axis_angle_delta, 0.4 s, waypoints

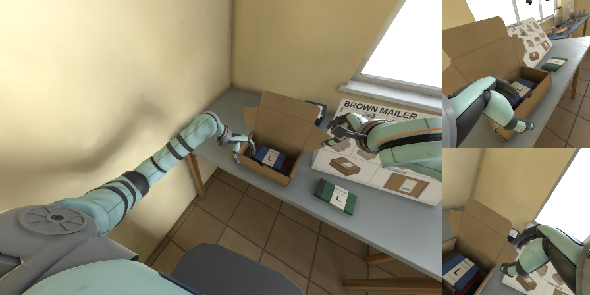R 506 -124 293, 29 32 -90, 95 -18 25, 43, tips 13 13 105, 17 68 105, 3 69 105. L 486 90 128, -23 -39 -89, -82 57 -4, 54, tips 13 -6 105, 18 -73 105, 3 -73 105. Base. Head 21 44. Camera 116 29 607, 60 26 -76, 36 -93 -3

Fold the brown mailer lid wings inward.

right position: 8.2 6.1 5.0; rotation: -0.63 -0.06 -0.77 4.2; gripper: 4.0; thumb: -0.1 0.0 0.0; index: 0.0 -0.2 0.0; middle: 0.0 -0.4 0.0
left position: 8.1 -3.8 -3.5; rotation: -0.15 0.04 -0.99 8.2; gripper: 5.5; thumb: 0.0 -0.1 0.0; index: 0.0 0.1 0.0; middle: 0.0 0.0 0.0
head: 0.1 0.0
